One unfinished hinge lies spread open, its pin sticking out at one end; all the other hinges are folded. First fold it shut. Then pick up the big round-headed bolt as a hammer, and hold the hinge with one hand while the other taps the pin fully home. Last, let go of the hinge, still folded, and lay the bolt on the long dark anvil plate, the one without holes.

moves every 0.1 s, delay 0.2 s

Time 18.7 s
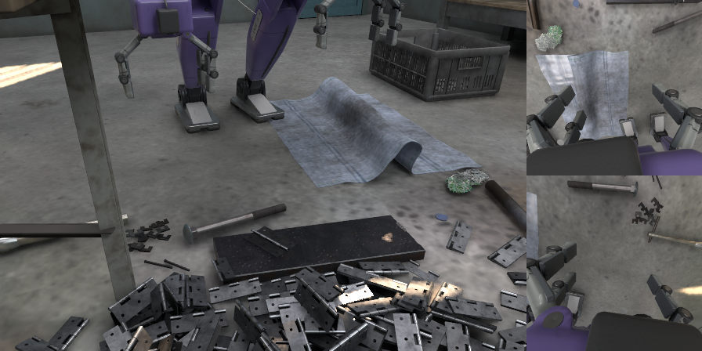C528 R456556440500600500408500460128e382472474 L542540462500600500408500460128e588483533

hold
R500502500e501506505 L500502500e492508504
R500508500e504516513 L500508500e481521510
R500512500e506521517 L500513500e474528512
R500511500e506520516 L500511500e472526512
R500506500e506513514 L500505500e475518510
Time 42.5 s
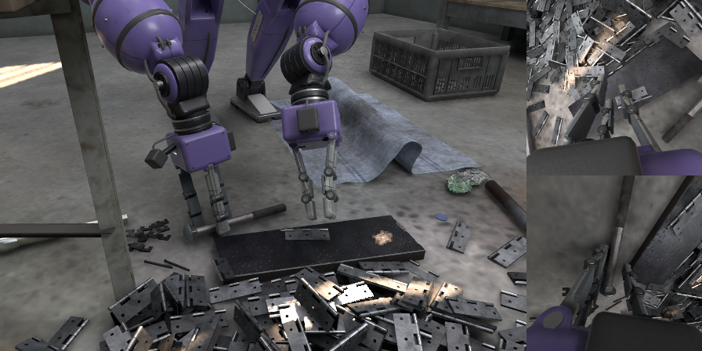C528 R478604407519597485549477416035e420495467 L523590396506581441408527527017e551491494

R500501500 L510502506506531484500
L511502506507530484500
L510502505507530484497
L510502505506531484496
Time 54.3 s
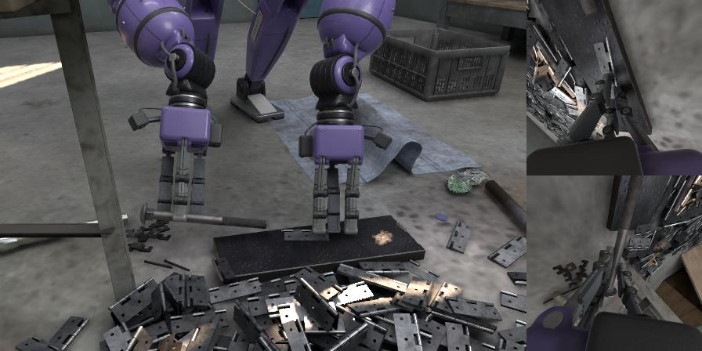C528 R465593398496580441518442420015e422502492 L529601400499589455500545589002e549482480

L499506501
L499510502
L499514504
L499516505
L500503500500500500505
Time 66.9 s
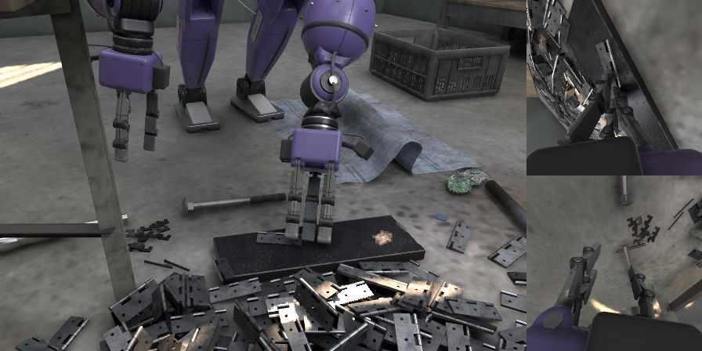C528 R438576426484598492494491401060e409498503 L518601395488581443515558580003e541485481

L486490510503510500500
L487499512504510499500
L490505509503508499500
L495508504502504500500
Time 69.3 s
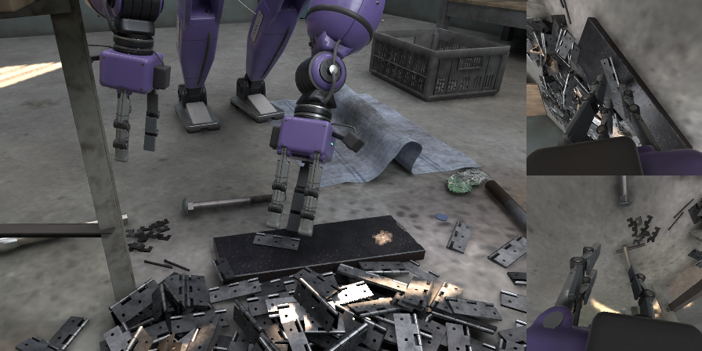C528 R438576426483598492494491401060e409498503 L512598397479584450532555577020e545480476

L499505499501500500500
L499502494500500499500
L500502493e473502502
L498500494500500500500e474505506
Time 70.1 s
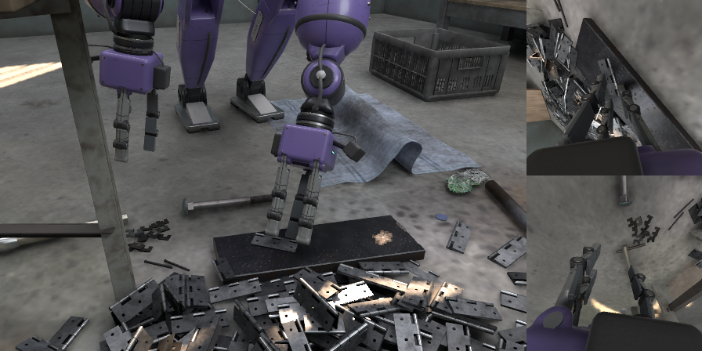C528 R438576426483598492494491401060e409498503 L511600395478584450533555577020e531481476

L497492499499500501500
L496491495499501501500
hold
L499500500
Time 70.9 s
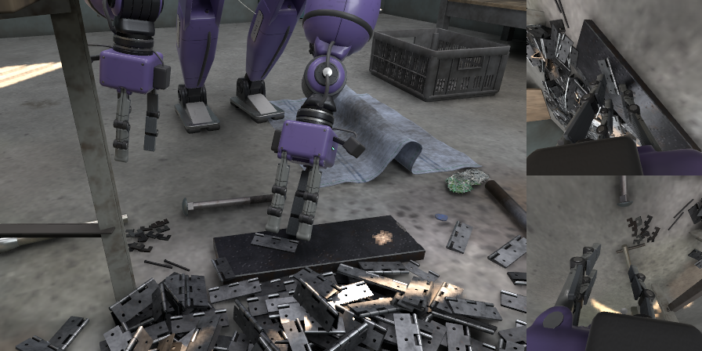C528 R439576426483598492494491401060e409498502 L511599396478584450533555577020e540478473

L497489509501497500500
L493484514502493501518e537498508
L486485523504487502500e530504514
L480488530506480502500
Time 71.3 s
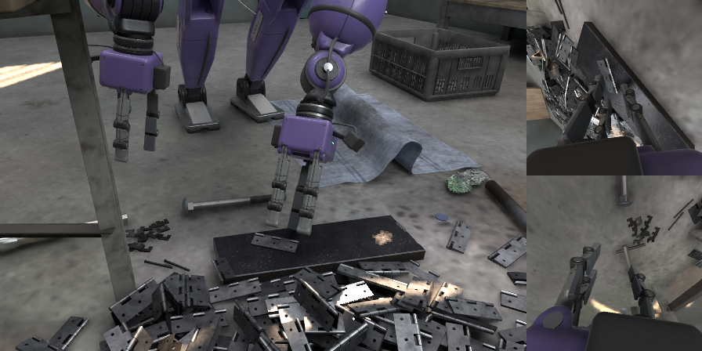C528 R438576426483598492494491401060e409498503 L510595399480584450530554579040e553477475

L474493535508476502500
L474499538508476501500
L474505540507478501500
L474510540507479502500e480517516
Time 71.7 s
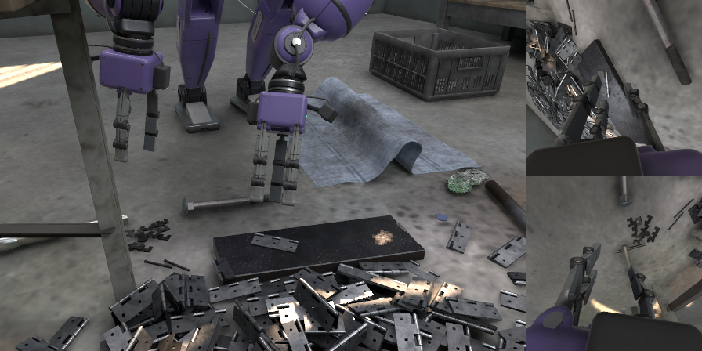C528 R438576426483598492494491401060e409498502 L501590413493589455503546589040e556482482

L478511535506483501500
L484509526504488500500
L491505515502493500500
L497502506
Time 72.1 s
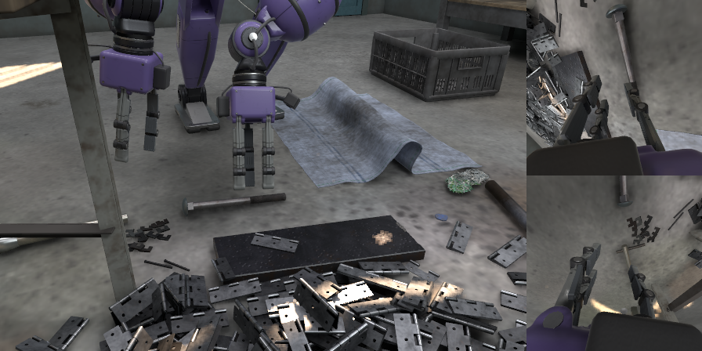C528 R439576426483598492494491401060e409498502 L492594429504593463476537590040e548489489

hold
hold
L499502501
L499510504501499500500
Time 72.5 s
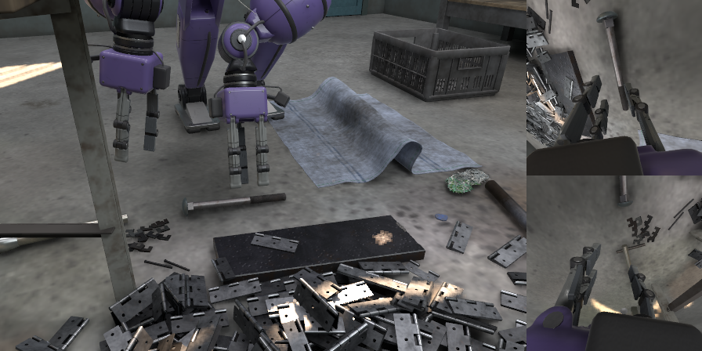C528 R438576426483598492494491401060e409498503 L490595432505593464473536589040e547490490

L498519507501498500495
L499520502
L501516497499500500461
L501510496
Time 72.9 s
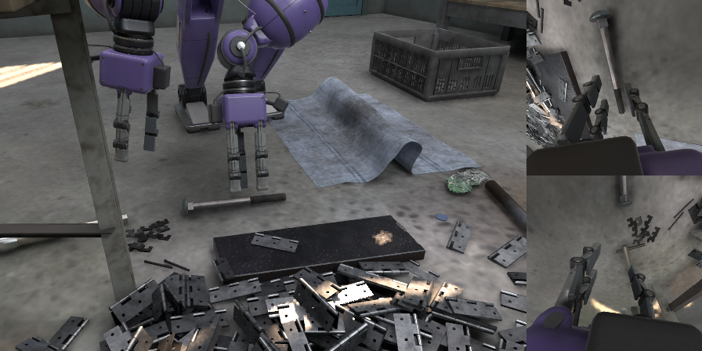C528 R438576426483598492494491401060e409498502 L490601434506593465471535589040e541491491

L500506498
L500503499
L500504500
hold
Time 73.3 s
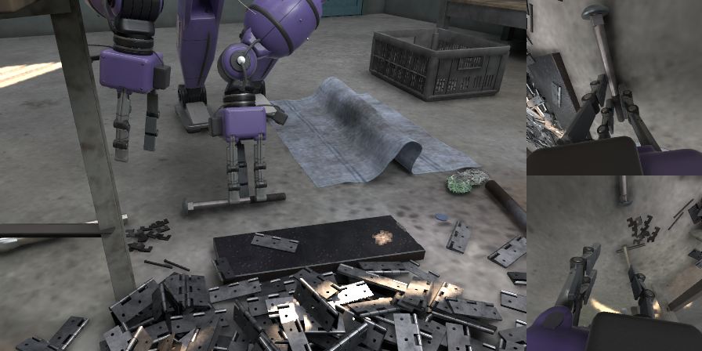C528 R438576426483598492494491401060e409498502 L490604432506593464471536589016e538492492

hold
hold
L500500500
hold
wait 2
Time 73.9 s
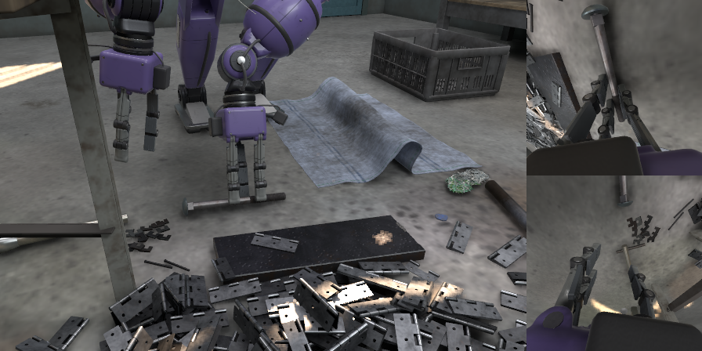C528 R438576426483598492494491401060e409498502 L490604432506593464471536589016e538492492

hold
hold
L500500500500500500510
L500500500500500500505
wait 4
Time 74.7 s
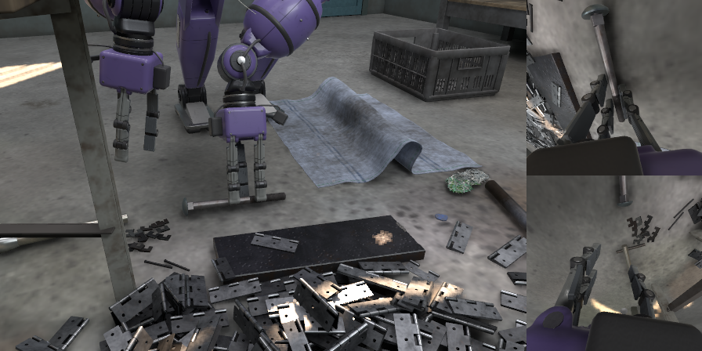C528 R438576426483598492494491401060e409498502 L490604432506593464471536589026e538492491

L500500500500500500490
hold
hold
hold
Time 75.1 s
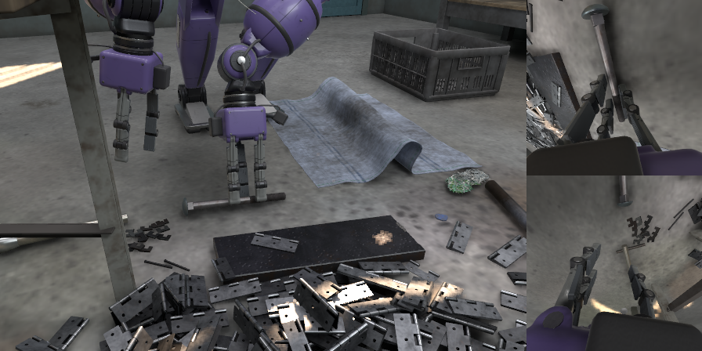C528 R438576426483598492494491401060e409498502 L490604432506593464471536589016e538492491

L500500500500500500492
hold
hold
hold
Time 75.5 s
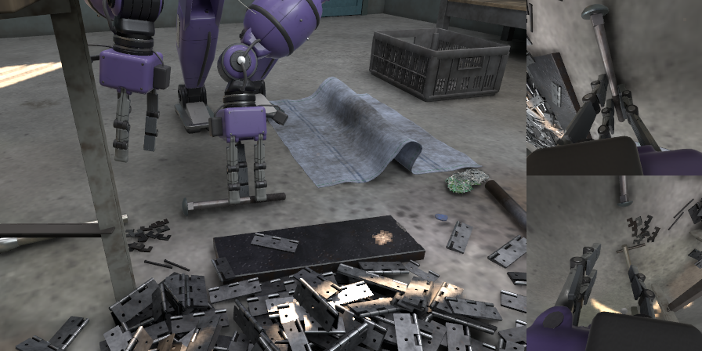C528 R438576426483598492494491401060e409498502 L490604432506593464472536589016e538492491

L500502500500500501510
L500504500500500501505
L500506499
L500508499
L500509499
L501505498500500501500
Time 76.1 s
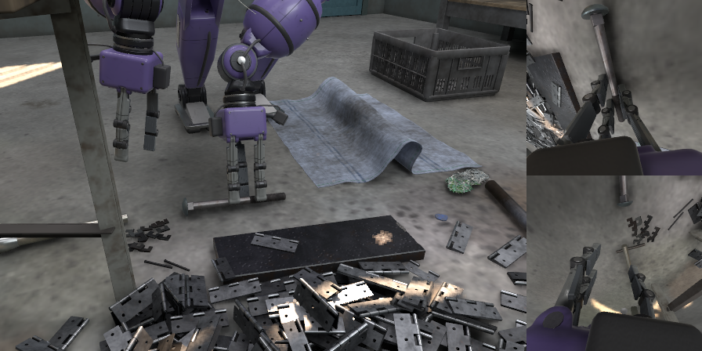C528 R438576426483598492494491401060e409498502 L490605432506593464471536589020e537492492

L501505498500500501490
hold
hold
hold
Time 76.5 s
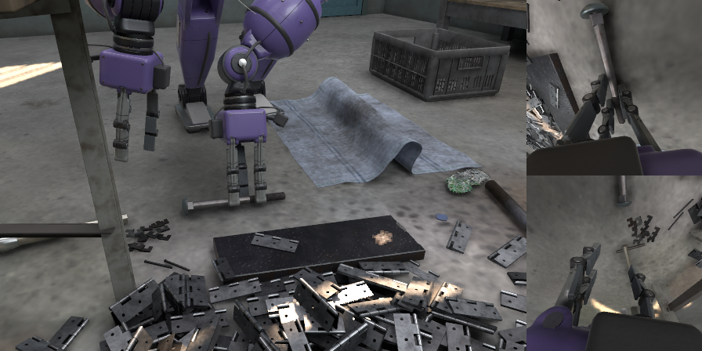C528 R438576426483598492494491401060e409498502 L490605432506594465471535589016e537492491

L501505499499500501492
hold
hold
L501505499500500501500
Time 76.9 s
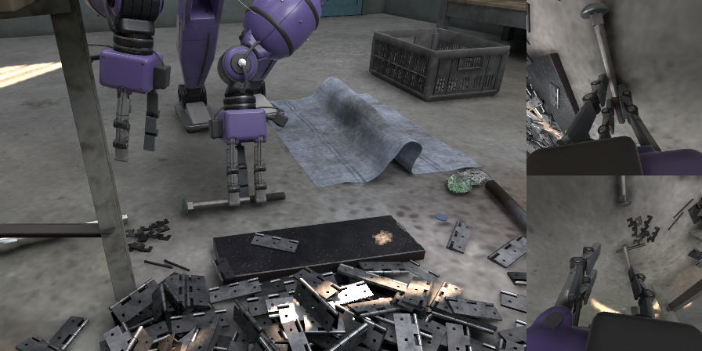C528 R438576426483598492494491401060e409498502 L490605432506593465471536589015e537492492

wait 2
L501502499
L501499499
L502490498
L504480496
L511475492500499500500
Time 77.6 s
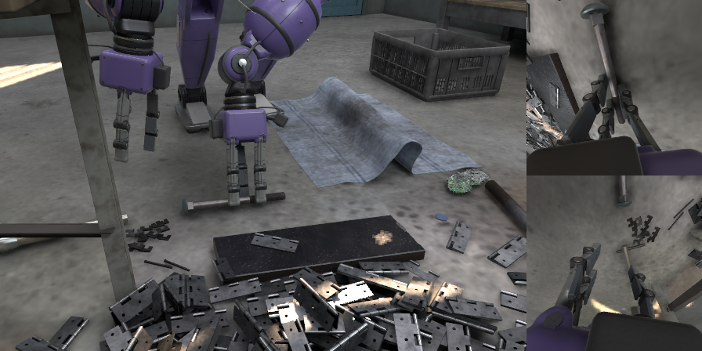C528 R438576426483598492494491401060e409498502 L490605432505593465471535589015e539492491

L520476488500498500500
L531482482500497501500
L539489477500495501500e524489491
L541493475499495500500e520488490
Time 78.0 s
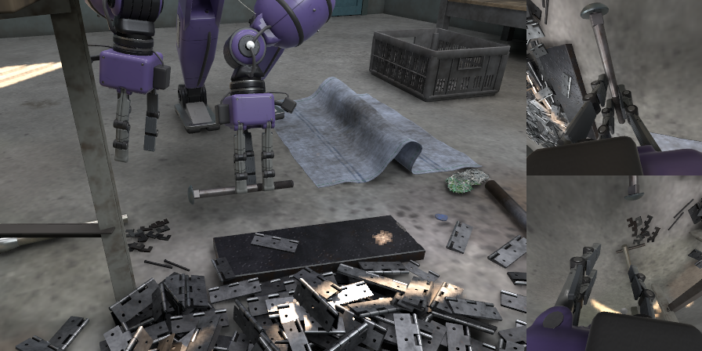C528 R438576426483598492494491401060e409498503 L497595428506593465469535588015e551488489

L541493475499496500500
L543497476500496500500
L543500476500496500500
L541502476499496500500
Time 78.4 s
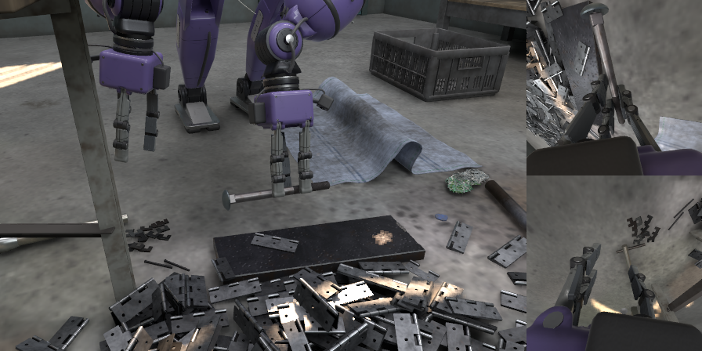C528 R438576426483598492494491401060e409498503 L515592416508593465463535586015e559483485

L541503476499496500500
L539504478499496500500
L533506481499497500500
L521510488
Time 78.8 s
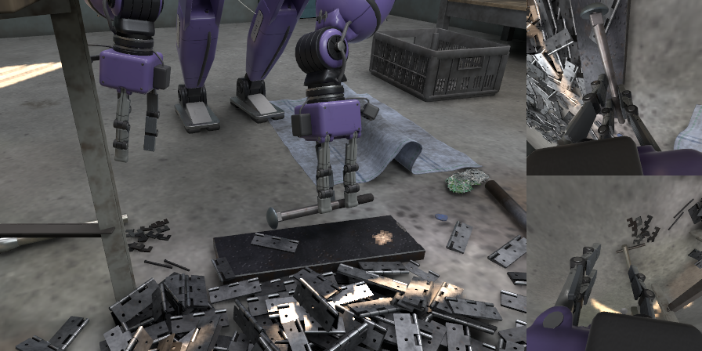C528 R438576426483598492494491401060e409498502 L534594405510593466458535584015e559481481

L509513494500499500500
L502511499
L499507500
L499505500
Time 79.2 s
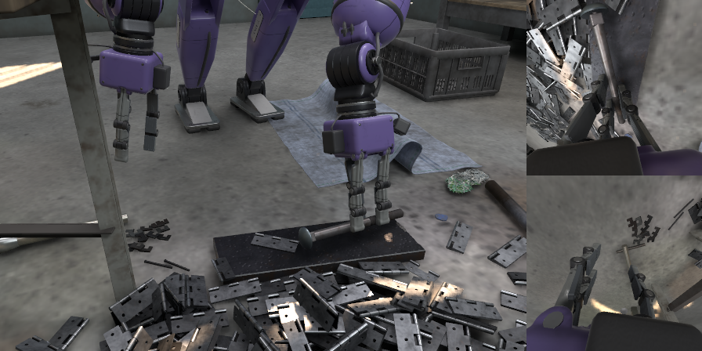C528 R439576426483598492494491401060e409498502 L542599400511594466456535583015e550481479

L499502500
L500502501
hold
hold
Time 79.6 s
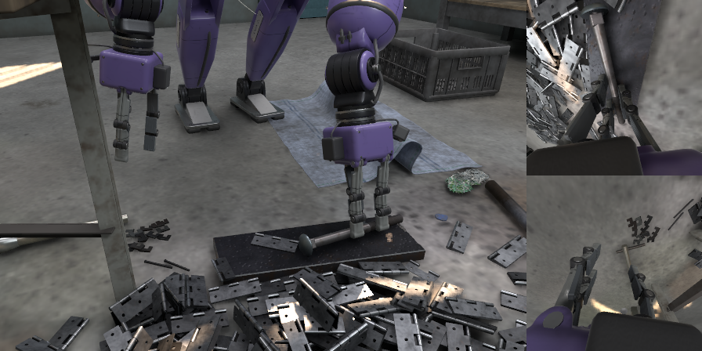C528 R438576426483598492494491401060e409498502 L542600400511593466456535582015e547482478

L500499500
hold
hold
hold
L499501500500500500513
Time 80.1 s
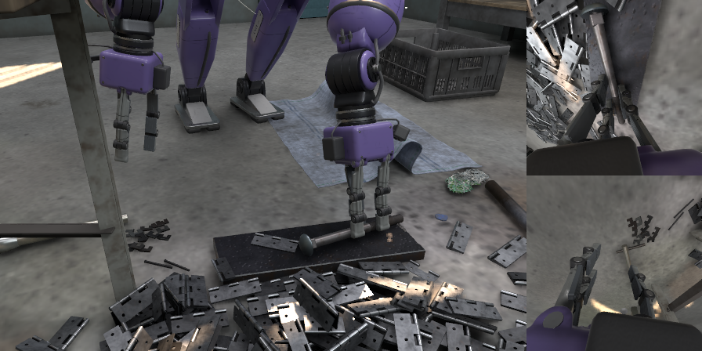C528 R438576426483598492494491401060e409498502 L542600400511593466456535583015e547482479

hold
L500500500
hold
hold
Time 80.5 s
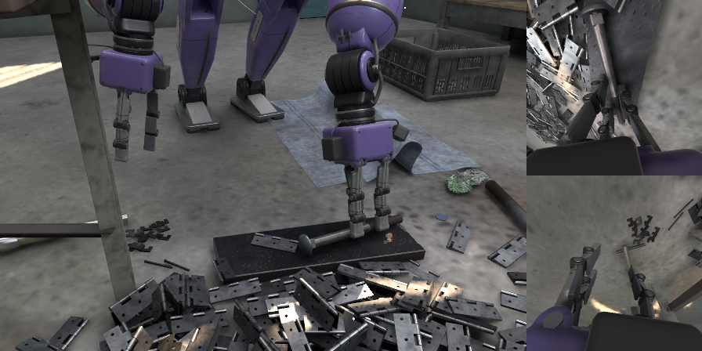C528 R438576426483598492494491401060e409498502 L542600400511593466456535583015e547482478

hold
L500501501500500500510
L500502501
L500502502500500500508
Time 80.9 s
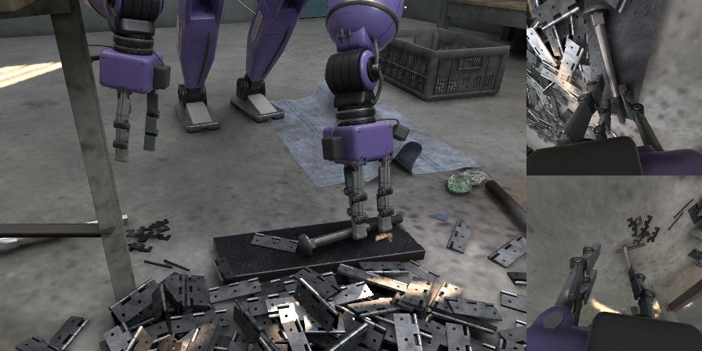C528 R438576426483598492494491401060e409498502 L542600400512593466456535583030e547482478

L500500502
L499496503500500501505
L498486505
L498475508500500500500
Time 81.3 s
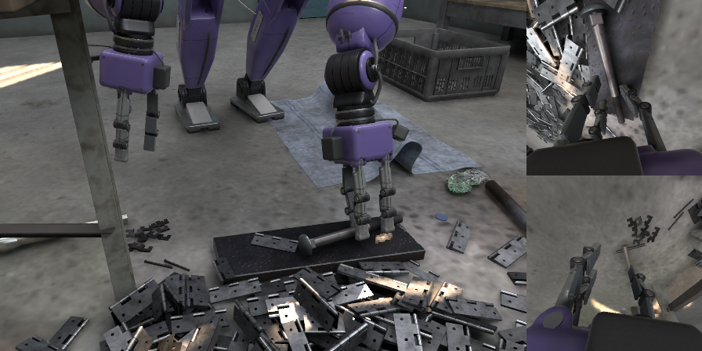C528 R438576426483598492494491401060e409498502 L542600401511593466456535582045e550482479

L498471512500500500504
L498474516
L500477518500500500504
L500478518
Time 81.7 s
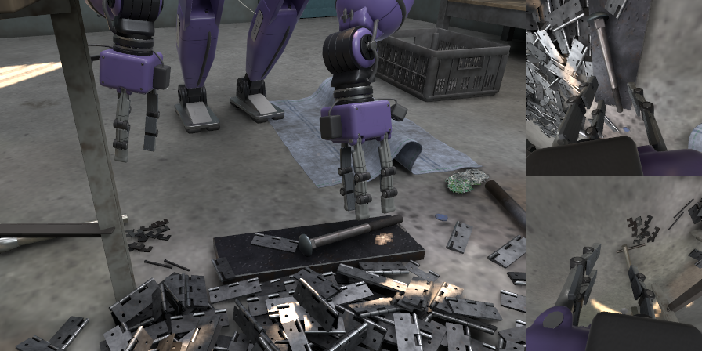C528 R438576426483598492494491401060e409498503 L541589405511593466456536582054e569479485

L501479519501500500503e526490510
L502480520
L504480519
L504481520500500501503
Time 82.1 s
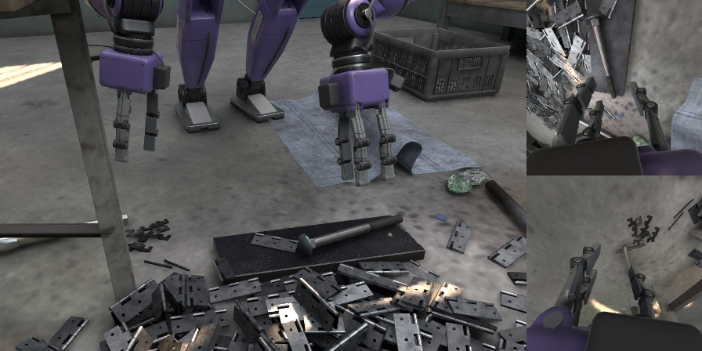C528 R438576426483598492494491401060e409498502 L541579414512593466456536582062e581475490

L504483518
L504486516
L503491510
L501497504
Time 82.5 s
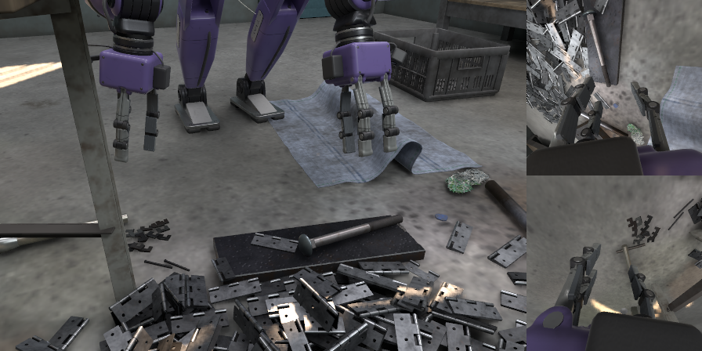C528 R438576426483598492494491401060e409498502 L543571423511593465456536582065e590472496

hold
L500500500
hold
hold
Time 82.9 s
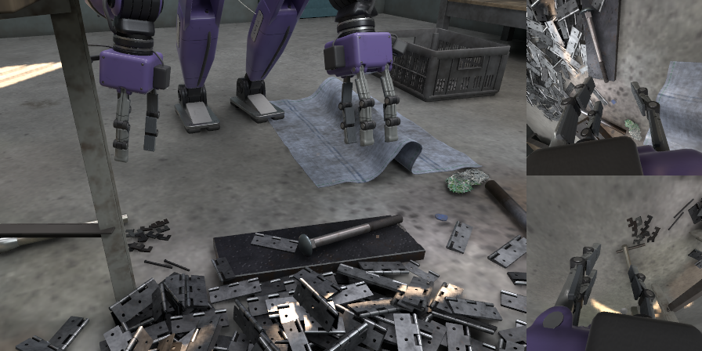C528 R438576426483598492494491401060e409498502 L543570425511593466455535582065e591472497

hold
hold
hold
hold
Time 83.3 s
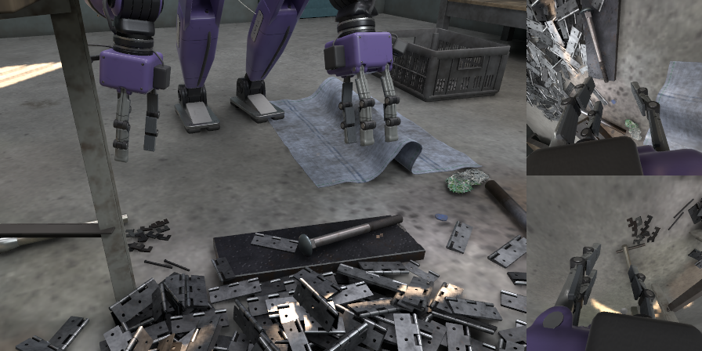C528 R438576426483598492494491401060e409498502 L543570425511593466455535582065e591472497

hold
hold
hold
hold
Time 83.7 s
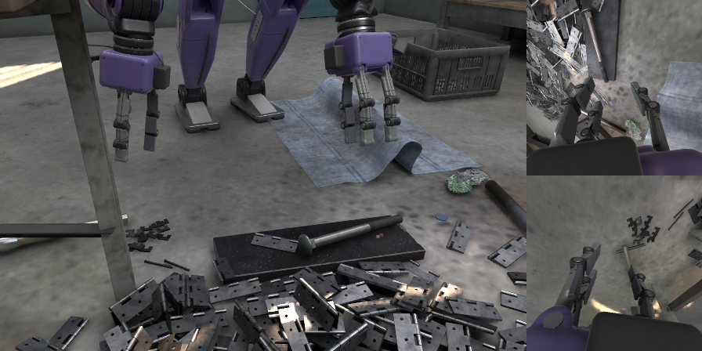C528 R438576426483598492494491401060e409498502 L543570425511593466455535582065e591472497

done
